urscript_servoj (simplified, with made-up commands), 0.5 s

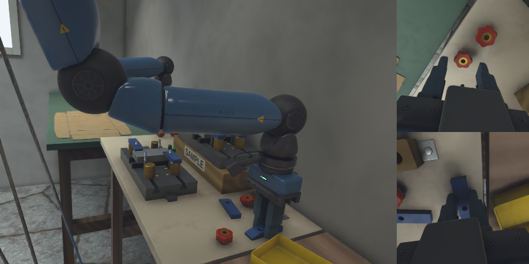R joints 16 14 75 0 -89 -17, 504 -334 728, 0 0 -100, 3 -100 0, 22. L joints 13 15 81 0 -95 12, 515 319 762, 0 0 -100, 42 -91 -1, 48. Torso joints 671. Base. Camera 141 -702 1046, 45 85 -27, 89 -45 8
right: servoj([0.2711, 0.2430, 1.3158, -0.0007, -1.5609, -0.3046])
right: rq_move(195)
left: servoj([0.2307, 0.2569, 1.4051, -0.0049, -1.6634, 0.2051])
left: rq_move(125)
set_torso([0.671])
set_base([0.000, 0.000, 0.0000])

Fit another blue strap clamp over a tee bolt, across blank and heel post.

right: servoj([0.2671, 0.2303, 1.5306, -0.0006, -1.7630, -0.2833])
right: rq_move(255)
